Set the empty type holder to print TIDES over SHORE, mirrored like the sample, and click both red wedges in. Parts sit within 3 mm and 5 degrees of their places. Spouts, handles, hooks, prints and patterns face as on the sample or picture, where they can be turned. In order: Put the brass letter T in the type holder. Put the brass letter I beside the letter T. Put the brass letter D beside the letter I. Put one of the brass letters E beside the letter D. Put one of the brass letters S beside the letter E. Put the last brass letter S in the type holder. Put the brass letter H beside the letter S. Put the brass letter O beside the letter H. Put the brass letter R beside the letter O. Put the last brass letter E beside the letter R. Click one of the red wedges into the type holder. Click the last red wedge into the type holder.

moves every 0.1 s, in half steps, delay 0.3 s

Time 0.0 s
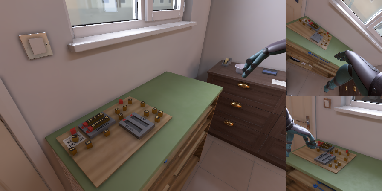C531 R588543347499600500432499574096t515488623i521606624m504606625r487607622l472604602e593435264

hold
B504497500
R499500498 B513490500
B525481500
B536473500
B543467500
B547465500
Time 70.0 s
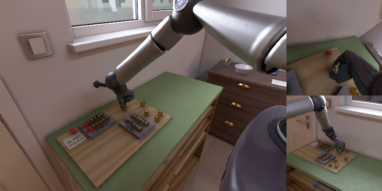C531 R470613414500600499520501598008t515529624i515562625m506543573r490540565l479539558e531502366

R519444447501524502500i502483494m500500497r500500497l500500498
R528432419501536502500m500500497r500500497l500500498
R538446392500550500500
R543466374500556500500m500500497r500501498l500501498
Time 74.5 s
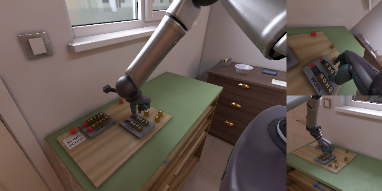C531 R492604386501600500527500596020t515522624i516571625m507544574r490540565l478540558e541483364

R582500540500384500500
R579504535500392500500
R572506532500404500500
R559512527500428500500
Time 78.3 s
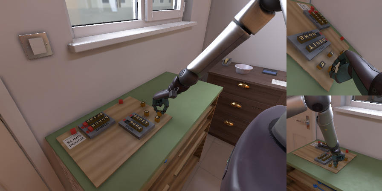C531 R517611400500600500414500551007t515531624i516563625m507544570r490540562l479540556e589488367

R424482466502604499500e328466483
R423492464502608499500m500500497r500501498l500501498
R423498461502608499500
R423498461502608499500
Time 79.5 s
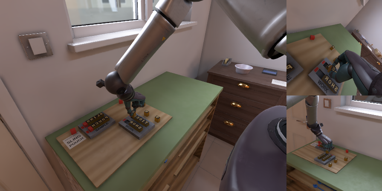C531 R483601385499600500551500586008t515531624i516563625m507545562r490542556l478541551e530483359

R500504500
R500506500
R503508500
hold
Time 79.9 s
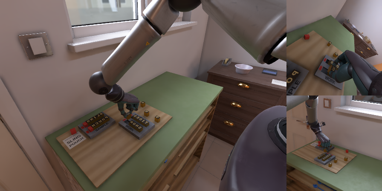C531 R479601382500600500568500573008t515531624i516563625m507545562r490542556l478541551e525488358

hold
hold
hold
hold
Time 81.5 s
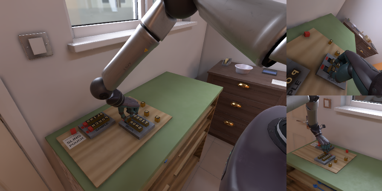C531 R479607382500600500569500573008t516531624i516563625m507545562r490543556l478542551e523491359

hold
hold
hold
hold
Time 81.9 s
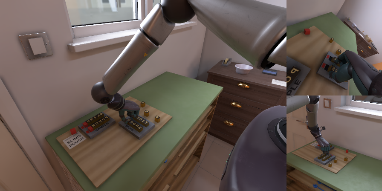C531 R479611382500600500569500573008t517531624i516563625m507545562r490543556l478542551e522494359

R504500499t501508498i501492498
Rt499500500i500499500
Rt500498500i500502500
R503500500t500496500i500504500
Rt500494500i500507500m500499503r500499502l500499502
R503496500t499494500m500499507r501497503l500499504
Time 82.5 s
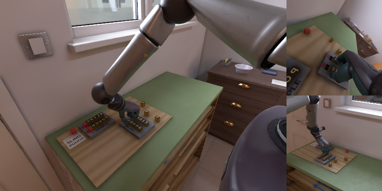C531 R479611382500600500569500573009t516530624i516564626m507545562r490543556l478542551e522494359

R502486499i499503500m499499508r500498506l500499503
R503472500i499502500m499500506r500499503l501499505
R501464502500496500500m500500505r500500502l501499504
R500460507499488498500m500500502r500500502l501499504
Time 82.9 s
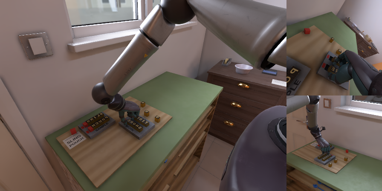C531 R480611382500600500569500573017t516524624i516569625m507544566r490541558l478541553e522494359

R496472518498470497500m500500502l500500502
R490482531497452495500r500500502l500500501
R484494546495430493500r500500502
R482498557496412491500r500500502
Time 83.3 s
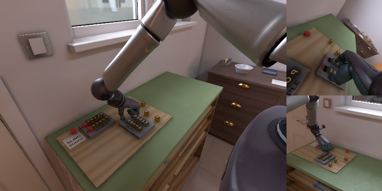C531 R479606383500600500566500575020t516522624i515572625m506543573r490540563l479539559e524490359

R481498563497400490500r500500502
R478498565499396488500
R478498565500394490500
R478498565502394489500
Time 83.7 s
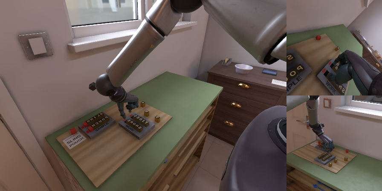C531 R477605389504600498538500592020t516522624i515572625m506543574r490540565l478539559e527488360

R479498564503394490500e547500521
R479498564505392489500e544506520
R481500563506392491500e536510519
R482500562506396491500e510508507
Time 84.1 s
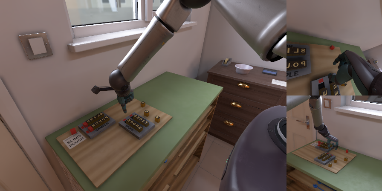C531 R473605400510599502480500598020t516522624i515572625m506543574r490540566l478539559e533485362

R487500551507414495500e480498492
R488498538506436498500e430488464
R489494530507452500500e405488450
R490490527506460501500e413498454
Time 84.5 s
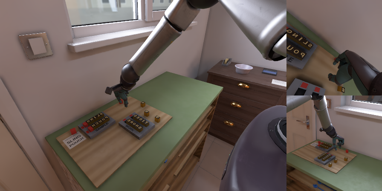C531 R470605411512599511428501570020t516522624i515572625m506543574r490540566l478539559e538486364

R491490526504462499500e440510471
R492494530504452499500e467526492
R489498540506432498500
R487500551509416499500
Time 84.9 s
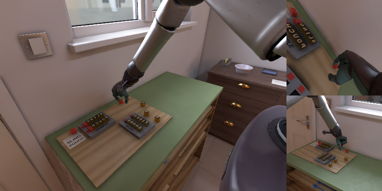C531 R468605417509598518410500543020t516522624i515572625m506543574r490540566l478539559e527484358

R488504553509412499500
R493508545507424500500
R496514532504442499500
R498516518503462500500
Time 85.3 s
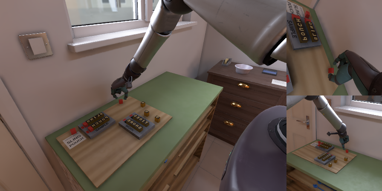C531 R465604424502597524400499510020t516522624i515572625m506543574r490540566l478539559e523490358

R500516510
R500510503
hold
hold
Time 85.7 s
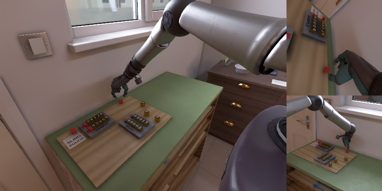C531 R463606431493596526404500473020t516522624i515572625m506543574r490540566l478539559e524504363

hold
hold
R503514498
R503526498502498499500t500504500i500495500
R505532497t500508498i501491498r500500499
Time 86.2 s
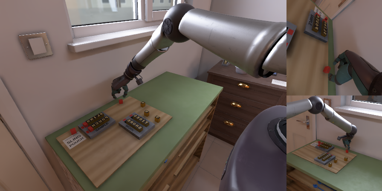C531 R463608431491596526405500470020t516522624i515572625m506543574r490540566l478539559e524507364

R503526498t500503500i500496500r500500501
Rt500510498i501490498m500500499r500500499l501500499
Rt499499501i499502501m500500501r500500501l501500500
Rt500508498i501491497m500500499r500500499l500500499
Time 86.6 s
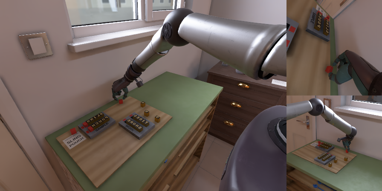C531 R463612431492596526405500469012t516528623i516565625m506543574r490540566l478539559e524510364

Rt500502500i500497499m500500501r500501500l500500501
Rt501516495i502484495m500500498r500501498l500500499
Rt503528489i504473489m500500497r500500497l500500497
Rt504532486i506469486r500500497l501500497
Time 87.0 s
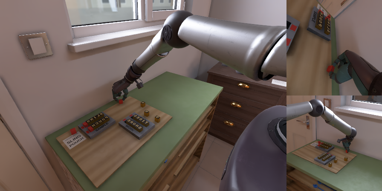C531 R463613431492596526405500469008t515530623i516563624m506543573r490540566l479539559e525511364

R503496498t504532486i504469485m500500497r500500497l501501497
R507484490500496500500t506531486m500500497r500500497
R512466479500492500500m500500497l500500498
R523446457498484501500m500500497r500500497l500500498e507424490
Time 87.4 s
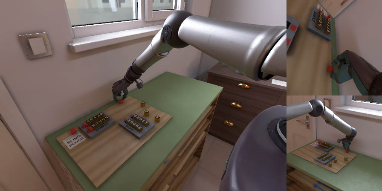C531 R463613431492596526405500469006t513532623i517562625m506543570r490541562l479540556e525511364

R537438434500476500500e513404488
R548450412500466500500t507531486m500500497r500501497l500501498e521404488
R556470396500460500500e526416489
R560488388497456500500e527432490
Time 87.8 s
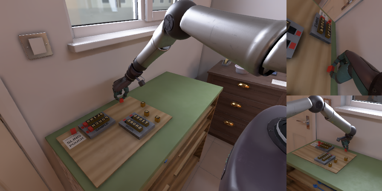C531 R465608427490596526407500464006t514532623i517562625m506543567r490540559l479540553e525505364

R561496385497456500500m500501498r499501499l500501499e525442490
R555498392497458500500
R549500404500464500500
R538500426500472500500
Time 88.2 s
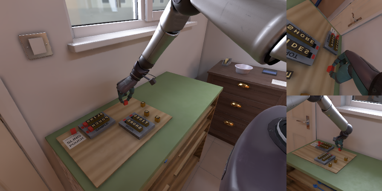C531 R474603411485596523417500444006t515532623i517562625m507543564r490541557l479541552e529490362

R527500449499480498500
R516500471
hold
R504502495
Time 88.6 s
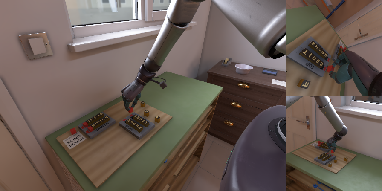C531 R482602395480596520430500429007t515532623i517562625m507544563r490542556l478542551e534481360

R503502498
hold
R502502499
hold
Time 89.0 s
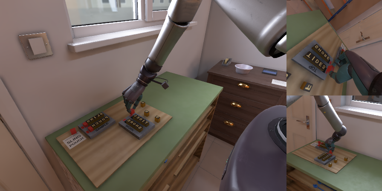C531 R482603393480596519432500427007t515532623i517562625m507544563r490542556l478542551e534481360

hold
hold
R500502500501502502500
R500504503501504502500
R501508502
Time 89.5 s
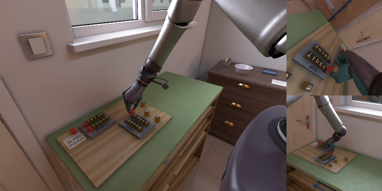C531 R482603394480596519432500427007t515532623i517562625m507544563r490542556l478542551e534482360

R501510502498504501500
R502514499
R500516497
R504514495500500500500
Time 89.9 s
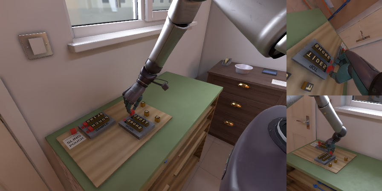C531 R482604394480596520430500428007t515532623i517562625m507544563r490542556l478542551e534482361

R505512494
R507514495
R505518497t506532486m500501500r500501499
R503520498
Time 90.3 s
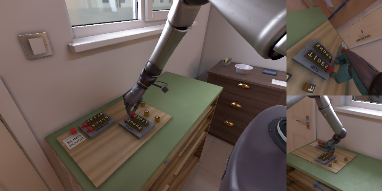C531 R482607394480596519430500429007t515532623i517562625m507544563r490542556l478542551e534484362

R502520499
R500524497e491520504
R500530497
R500528497
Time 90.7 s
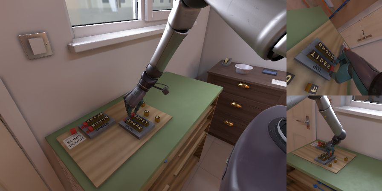C531 R483609393480596519430500429007t516531623i516562625m507545562r490543556l478542551e534486363

R500532497t503532486
hold
hold
R499520498
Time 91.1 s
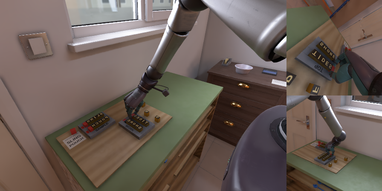C531 R483611393480596519430500429007t516531623i516561624m507545562r490543556l478542551e533488363

R499510498
R499502498
R499498498
R499496498
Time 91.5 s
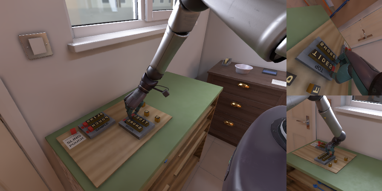C531 R483611393480596520430500429007t515531623i516561624m507545562r490543556l478542551e534488363

hold
hold
hold
hold
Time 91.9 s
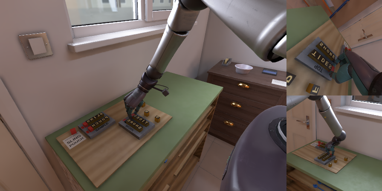C531 R483611393480596519430500429007t516531623i516561624m507545562r490543556l478542551e534487363

Rt501517494i502484494
R500500500t500501500i500499500
Rt500498500i500502500
Rt500497500i500504500
Rt500493500i500507500m500499503r500499502l500499501
R502498499t499493500i499508500m500499506r500498506l500500503
R503486498t499496501i499504501m500500506r500499504l500499503
R502474496t499500501m500499509r500499508l501498507
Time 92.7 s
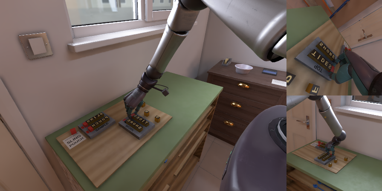C531 R483611393480596519430500429012t516528624i516564625m507545563r490543556l478542551e534487363

R498464497t500511499i500492499m500499505r500499505l501498505
R492462496t500503500i500497500m500500504r500500504l501499504
R473472490500502500500t501511498i501490498m499500500r500501500l500500501
R448484483500504500500t500497500i500502500m500500501r500500501l500500501e470494482
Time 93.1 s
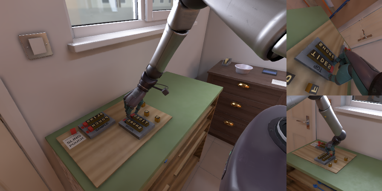C531 R483609393480596519430500429020t515522625i515571625m507544570r490541562l478540555e534486362

R413494471500506500500e451504476
R386498464501508502500i499505501e435512470
R365498456501508502500e430516467
R357498454501510502500e424522463
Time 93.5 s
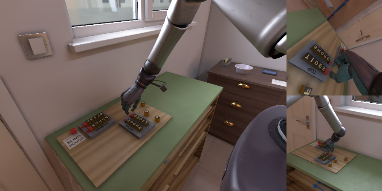C531 R479605392480596519429500429007t516531623i516563624m506543574r490541565l478539559e532482360

R353498452500510500500
R352498451500510500500
R352496451501510502500
R355498451501510502500
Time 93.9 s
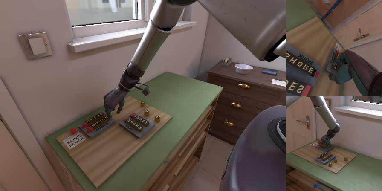C531 R456604385481596520426500433015t515526624i515568625m507543574r490540566l478539560e518486353

R364498454501510502500
R379502458501508502500
R408508467501506502500
R438514478501504502500e462544471
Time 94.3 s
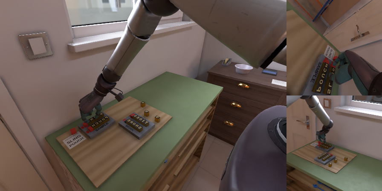C531 R435604378483596521422500437015t515526624i515568625m507543574r490540566l478539560e509490347

R467514489
R487512495
hold
hold
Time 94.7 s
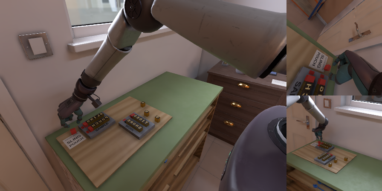C531 R418606372484596522420500440015t515526624i515568625m507543574r490540566l478539560e500497340

hold
hold
R507502500
R509508499
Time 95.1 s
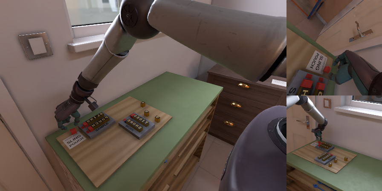C531 R416608372483596522420500440015t515526624i515568625m507543574r490540566l478539560e499500339

R509516499
R506524498
R504524499t501506499i501494499m500500499r500500499l500500499
R503520500t500504500i500496500m499500500r500500499l501500500
Ri500496500r500500501
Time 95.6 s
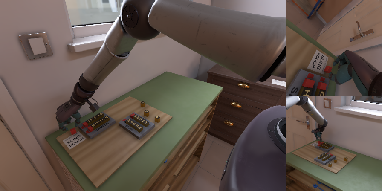C531 R416610372484596522420500440015t515526624i515568625m507543574r490540566l478539560e499500340

Rt500499501i500497501m500500501r500500501
Rt500497500i500498500
Rt501512497i502489496m500500499r500500498l500500499
Rt502526491i504476490m500500497r500500497l500500497
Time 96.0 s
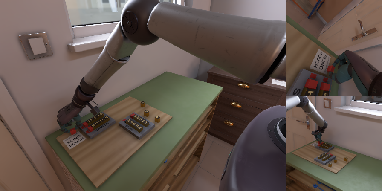C531 R416613372483596522420500440010t515529624i515564626m506543574r490540566l479539560e499503340

R504496499t504535485i506469484r500500497
R507482500m500500497r500500497l501500497
R513464501i506469484m500500497r500500497
R535444507500498500500m500500497r500500497l501501498
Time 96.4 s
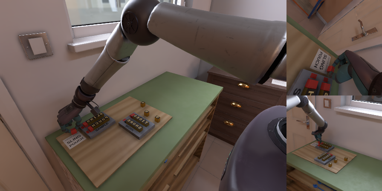C531 R416613372483596522420500440007t515530624i516561625m506543572r490540564l479539558e499504341

R561434513500496500500m500500497r500500497l500500498
R597446522500492500500e551424527
R625466527500490500500i506468484m500500497r500501497l500500498e563432536
R645486532499488498500e573444544
